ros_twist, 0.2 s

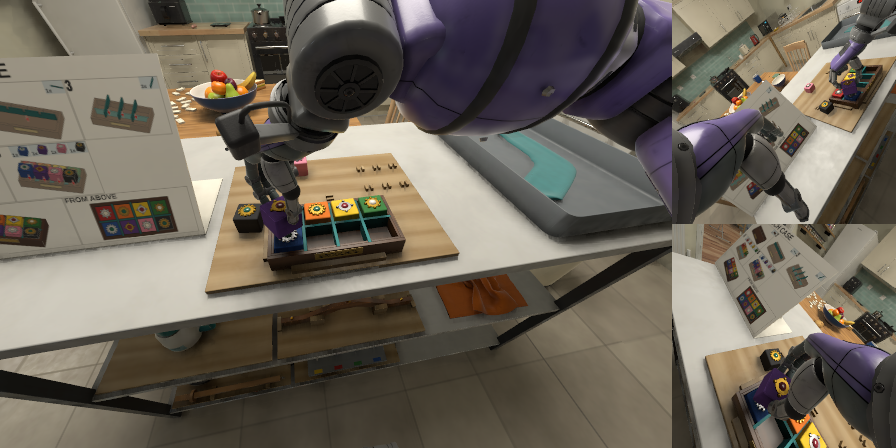R 462 26 117, 1 0 -100, 82 57 1, 40, tips 15 17 124, 24 72 125, 7 71 126, -10 44 55. L 363 363 275, 0 -1 -100, -91 42 0, 96, tips 15 12 123, 21 -106 124, 4 -106 125, -13 -107 122. Base. Head -10 46. Camera 205 -13 334, 68 -12 -72, -17 -99 0

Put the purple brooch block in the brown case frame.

right_twist: {linear: {x: -0.007, y: -0.072, z: 0.002}, angular: {x: 0.00, y: 0.00, z: -0.70}}
right_gripper: {position: 0.025}
right_thumb: {thumb_x: 0.000, thumb_y: 0.000, thumb_z: 0.000}
right_index: {index_x: 0.000, index_y: 0.000, index_z: 0.000}
right_middle: {middle_x: 0.000, middle_y: 0.000, middle_z: 0.000}
right_ring: {ring_x: 0.000, ring_y: 0.000, ring_z: 0.000}
left_twist: {linear: {x: 0.000, y: 0.000, z: 0.000}, angular: {x: 0.00, y: 0.00, z: 0.00}}
left_gripper: {position: 0.096}
left_thumb: {thumb_x: 0.000, thumb_y: 0.000, thumb_z: 0.000}
left_index: {index_x: 0.000, index_y: 0.000, index_z: 0.000}
left_middle: {middle_x: 0.000, middle_y: 0.000, middle_z: 0.000}
left_ring: {ring_x: 0.000, ring_y: 0.000, ring_z: 0.000}
cmd_vel: {linear: {x: 0.000, y: 0.000}, angular: {z: 0.00}}
head: {pan: 0.00, tilt: 0.00}
